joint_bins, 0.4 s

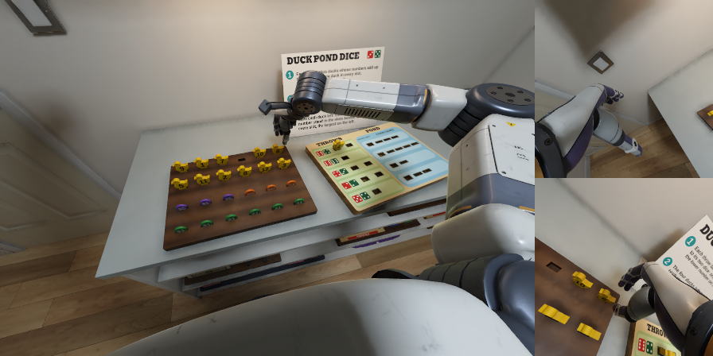R joints 95 50 -95 108 61 -68 62, 594 -194 895, 0 0 -100, 100 5 0, 35, tips 15 22 125, 24 72 126, 7 72 126, -10 40 66, -21 39 60. L joints 119 49 -74 67 81 -97 17, 607 381 1217, 0 0 -100, -100 0 0, 96, tips 15 12 123, 21 -106 124, 4 -106 125, -13 -107 122, -28 -104 102. Torso joints 580. Base. Head -15 51. Camera 124 -19 1286, 61 -16 -78, -25 -97 0

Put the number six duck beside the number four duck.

124 119 127 126 121 122 142 92 128 128 128 128 128 128 128 128 128 128 128 128 128 128 128 128 128 128 128 128 128 128 255 128 128 128 128 128 128 128 128 128 128 128 128 128 128 128 128 128 128 128 128 128
